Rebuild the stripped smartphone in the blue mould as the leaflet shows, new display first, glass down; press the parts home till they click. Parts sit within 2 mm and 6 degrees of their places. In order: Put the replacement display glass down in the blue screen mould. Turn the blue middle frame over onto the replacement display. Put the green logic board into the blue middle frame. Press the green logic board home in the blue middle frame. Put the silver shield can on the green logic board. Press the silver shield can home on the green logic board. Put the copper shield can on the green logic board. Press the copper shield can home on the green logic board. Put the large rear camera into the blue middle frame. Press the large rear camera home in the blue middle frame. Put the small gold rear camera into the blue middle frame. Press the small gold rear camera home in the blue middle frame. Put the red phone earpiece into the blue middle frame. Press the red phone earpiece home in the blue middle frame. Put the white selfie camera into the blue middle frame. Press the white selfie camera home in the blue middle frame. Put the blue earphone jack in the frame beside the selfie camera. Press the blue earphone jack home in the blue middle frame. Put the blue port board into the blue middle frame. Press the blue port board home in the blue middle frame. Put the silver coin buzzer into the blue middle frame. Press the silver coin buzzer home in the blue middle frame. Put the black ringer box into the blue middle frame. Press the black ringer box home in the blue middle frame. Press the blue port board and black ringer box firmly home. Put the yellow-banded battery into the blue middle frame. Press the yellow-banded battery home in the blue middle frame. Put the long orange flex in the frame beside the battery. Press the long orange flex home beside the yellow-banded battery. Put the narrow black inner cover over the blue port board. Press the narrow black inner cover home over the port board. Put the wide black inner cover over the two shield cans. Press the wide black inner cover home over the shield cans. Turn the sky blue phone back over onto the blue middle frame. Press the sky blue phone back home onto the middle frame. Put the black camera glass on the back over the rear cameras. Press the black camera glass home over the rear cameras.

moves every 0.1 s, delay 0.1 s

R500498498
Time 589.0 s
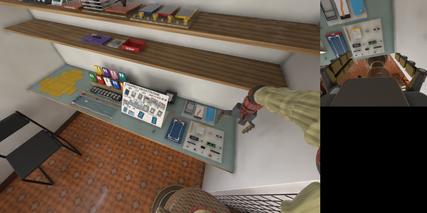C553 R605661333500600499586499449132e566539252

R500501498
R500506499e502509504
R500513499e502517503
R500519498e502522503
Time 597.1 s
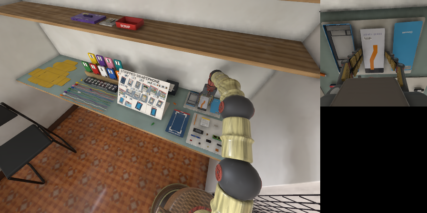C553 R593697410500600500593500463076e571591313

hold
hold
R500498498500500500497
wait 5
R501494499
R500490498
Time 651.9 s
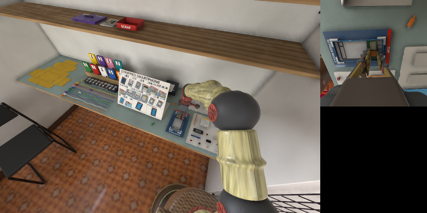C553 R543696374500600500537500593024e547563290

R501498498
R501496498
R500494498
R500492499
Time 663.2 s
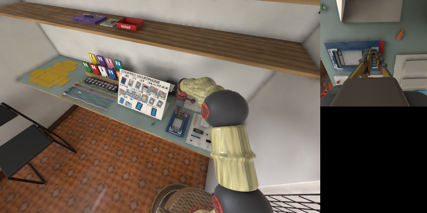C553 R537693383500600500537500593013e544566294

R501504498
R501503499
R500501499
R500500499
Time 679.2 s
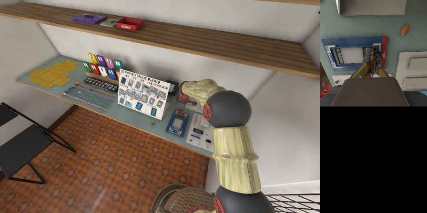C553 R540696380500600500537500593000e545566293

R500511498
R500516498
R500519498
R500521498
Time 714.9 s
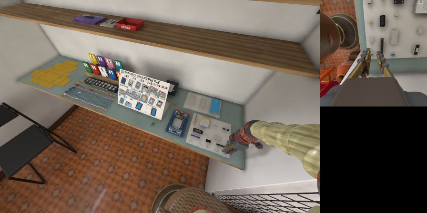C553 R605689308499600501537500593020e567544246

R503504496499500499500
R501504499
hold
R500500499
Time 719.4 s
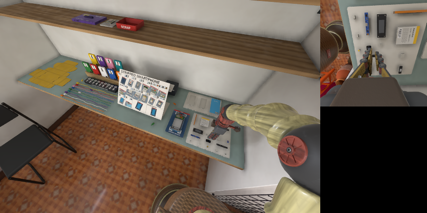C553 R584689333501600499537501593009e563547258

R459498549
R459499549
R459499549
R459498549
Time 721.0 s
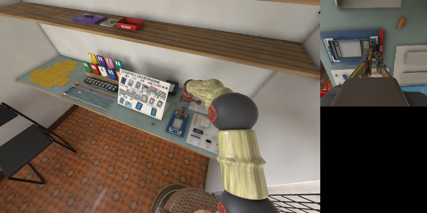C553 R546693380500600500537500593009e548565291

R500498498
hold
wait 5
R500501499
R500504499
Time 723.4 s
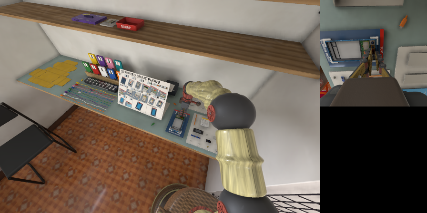C553 R546696379500600500537500593009e548567292

hold
hold
hold
R500497499
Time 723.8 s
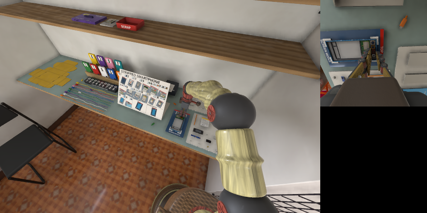C553 R546696379500600500537500593016e548567292

R500494499
R500492499
R501492498
R501494498
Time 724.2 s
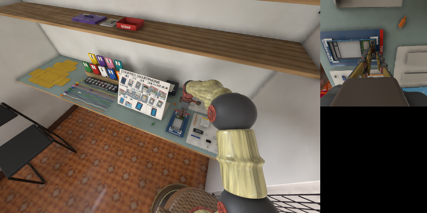C553 R546694380500600500537500593016e548566292

hold
hold
R500499499
R500499499500500500484
hold
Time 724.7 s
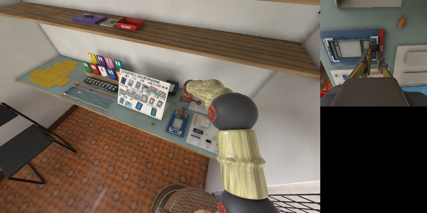C553 R546693379500600500537500593016e548566291

R500498498
hold
hold
hold
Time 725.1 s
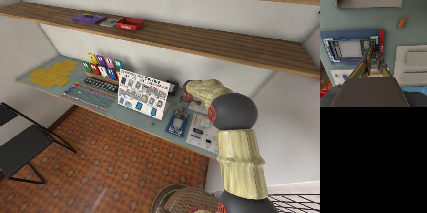C553 R546693379500600500537500593011e548566291

hold
hold
hold
R503498496495500502500
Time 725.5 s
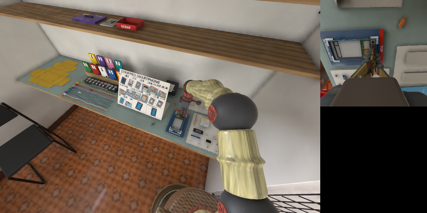C553 R546693379500600500537500593000e548566291

R504498494491500504500
R504503496493500503500
R502508498
R500509497
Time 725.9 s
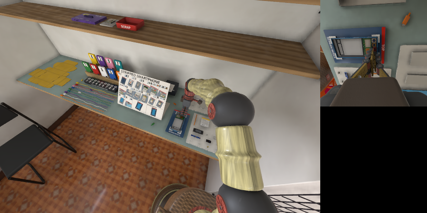C553 R547695378497599490537510592000e549569295

R500508498
R500509498
R500514498
R500518498
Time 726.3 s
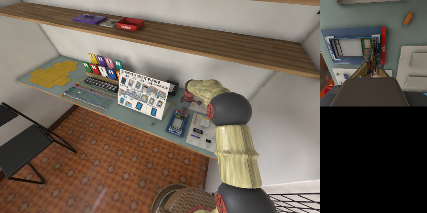C553 R547697379497600491537510592000e550570297

R501521499
R501522498
hold
hold
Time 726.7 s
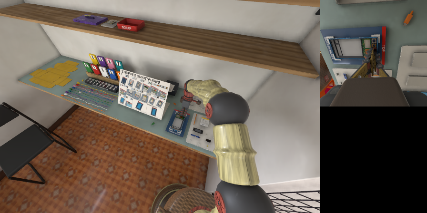C552 R547697381498600490537510592000e550572301

R500508498
R501495498
R501488498
R502483495501500501524
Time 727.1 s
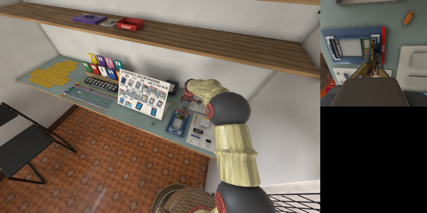C553 R547696379497599489537511592000e549571297

R507480490
R515483486502500500500
R525489479
R533493474501500500500
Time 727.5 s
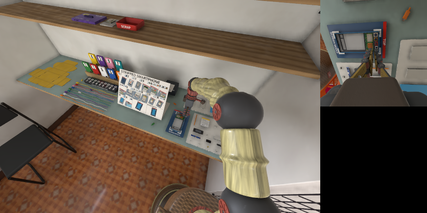C553 R552690375497600491537509592008e551565292

R539495470501500500500
R542497467501500499500
R543498466502500498500
R543498466
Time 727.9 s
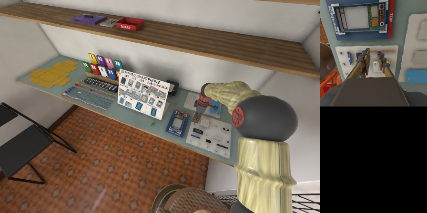C553 R568688362497600493537507593024e558559282

R542499466501500499500
R543499467501500499500
R543499467501500498500
R543498466502500498500
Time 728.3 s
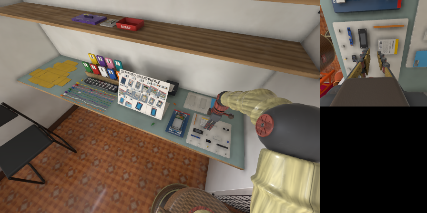C553 R587689348498600496537505593024e565554273

R543498466
R542498467501500499500
R539499470501500499500
R534499474501500498500
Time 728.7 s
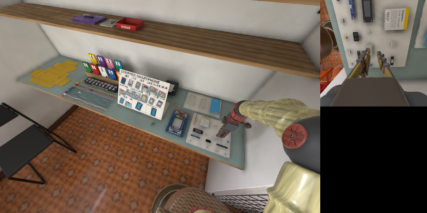C553 R605689334498600499537502593024e571550264

R526499480
R518499485
R510502492500500499500
R504504497
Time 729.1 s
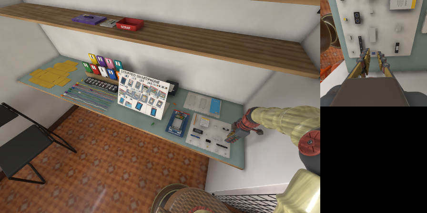C553 R615689326500600500537500593024e575550259

R501504499
R500502499
hold
hold
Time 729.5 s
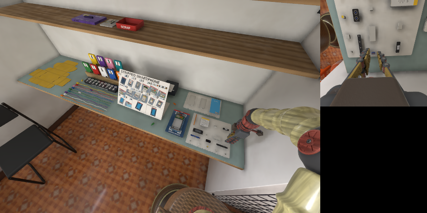C553 R616691326500600500537500593024e575550260

hold
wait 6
R500504499
R501510498
R501511498
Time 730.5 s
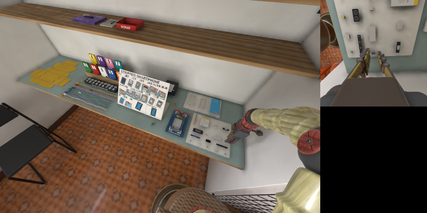C553 R616692326500600500537500593024e576551261

R501507499
R500504499
R500503499
hold
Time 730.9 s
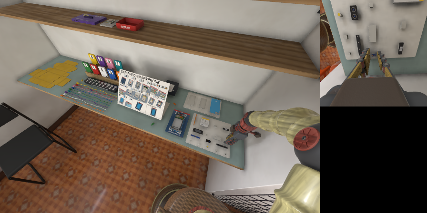C553 R616696326500600500537500593024e577552262

hold
R500499499
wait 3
R501498499500500500486
hold
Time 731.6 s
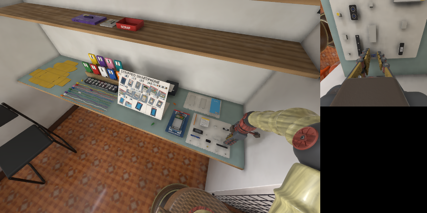C553 R616697326500600500537500593024e577553263

hold
hold
hold
hold
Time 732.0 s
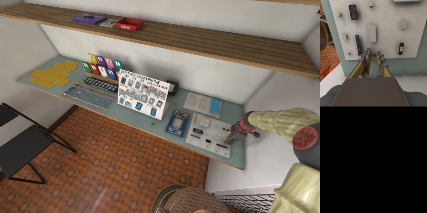C553 R616697326500600500537500593015e577553263

hold
hold
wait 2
R500495499
R499491499
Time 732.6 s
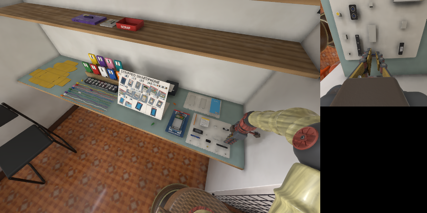C553 R616697326500600500537500593013e577553263

R496486501
R491483505
R480483515
R469487524
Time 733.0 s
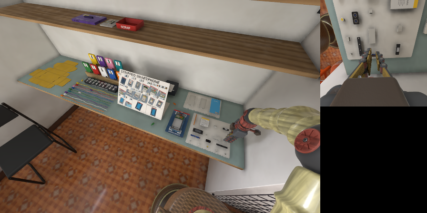C553 R613691328501600500537500593013e575551261

R462493529
R458496532
R456498533
R456498533
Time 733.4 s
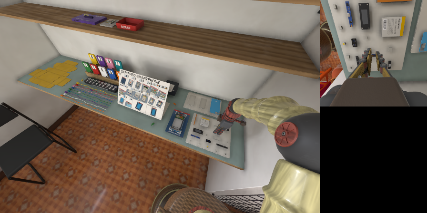C553 R596688341501600499537500593013e568551265

R457499533
R457499533
R456499533
R456498533
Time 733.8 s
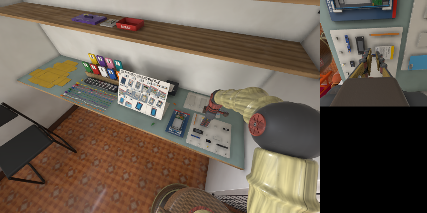C553 R577689356501600499537500593013e562554274

R457498533
R458499532
R462500529
R467501524501499502500
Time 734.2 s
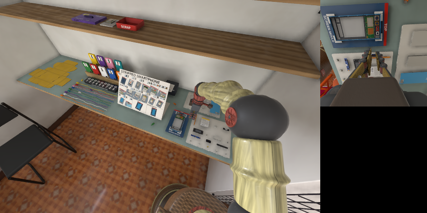C553 R558689370501600499537500593013e554558283

R476501518
R484503512501500501500
R492505506
R498506501
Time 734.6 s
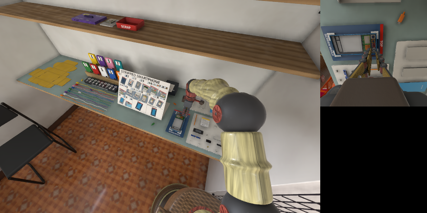C553 R549690378500600500537500593013e550563289

R500503499
R501501498
hold
hold
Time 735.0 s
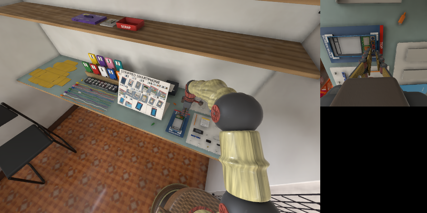C553 R548692378500600500537500593013e549564290

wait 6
R500501499
R500504499
R500504498
R500502498
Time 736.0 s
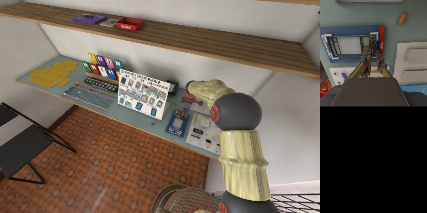C553 R548694378500600500537500593013e549565291

R500501498
R500501499
hold
hold
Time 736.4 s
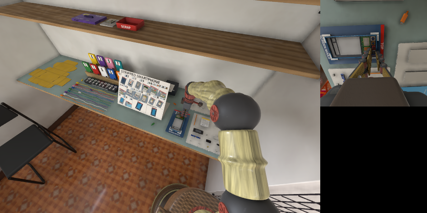C553 R548695378500600500537500593013e549566291

hold
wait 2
R501499499500500500510
R500499499500500500507
R500498498
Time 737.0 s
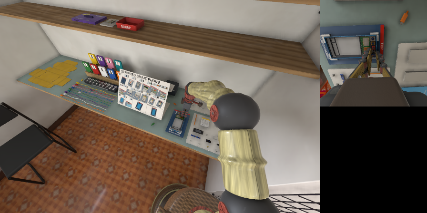C553 R548696378500600500537500593013e549566291

hold
hold
hold
hold
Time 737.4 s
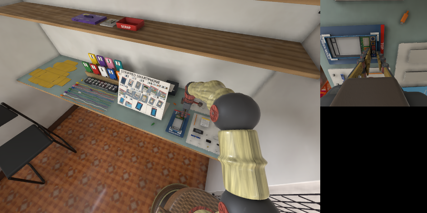C553 R548695378500600500537500593020e549566291

hold
R500497499
R500495499
R501493499
R501492499
R500493499
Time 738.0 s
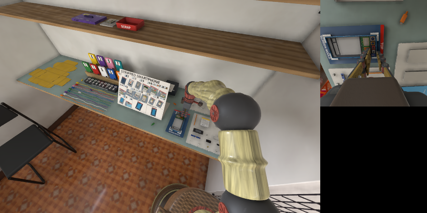C553 R548694378500600500537500593020e549565291

hold
hold
hold
R501498498500500500480
hold
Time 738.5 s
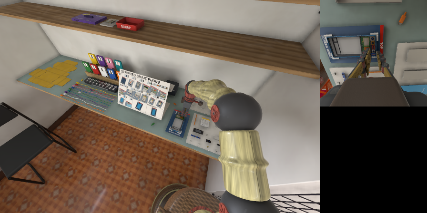C553 R548693378500600500537500593020e549565290

hold
hold
hold
hold
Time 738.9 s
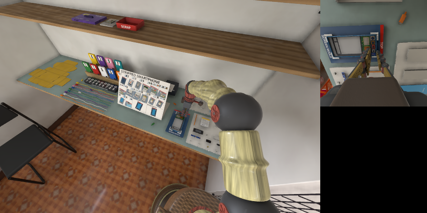C553 R548693378500600500537500593017e549564290

hold
hold
R500498497496500501500
R501498495490500504500
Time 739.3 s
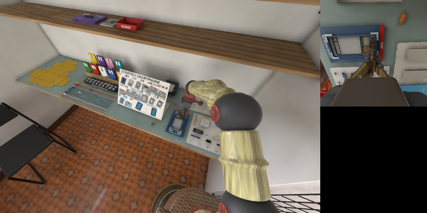C553 R548693378500600500537500593000e549564290

R501502496489500505500
R501507498494501503500
R500509498
R500507498500500500500
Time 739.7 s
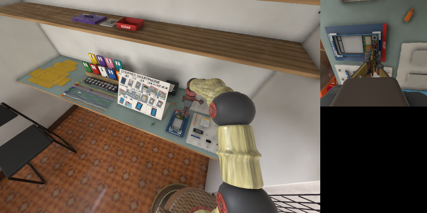C553 R549695377495599487537514592000e551569296

R500507498
R500512498
R500516498
R500520498
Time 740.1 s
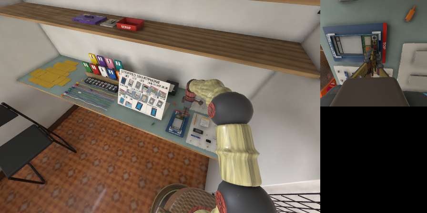C553 R549697378495599488537513592000e551571299

R500521498
R500522498
hold
hold
